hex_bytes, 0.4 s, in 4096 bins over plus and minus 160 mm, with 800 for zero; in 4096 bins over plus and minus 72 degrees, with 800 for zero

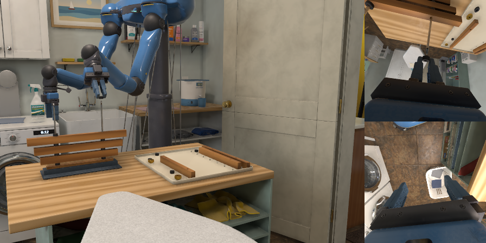R -663 243 1672, 0 100 0, 62 0 -79, 94. L -324 102 1322, 32 74 -59, 88 0 48, 17. Base. Camera 1245, 0 16 99, 100 0 0

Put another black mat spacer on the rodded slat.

80080080080080080000084B80085A800800800FF0800800800
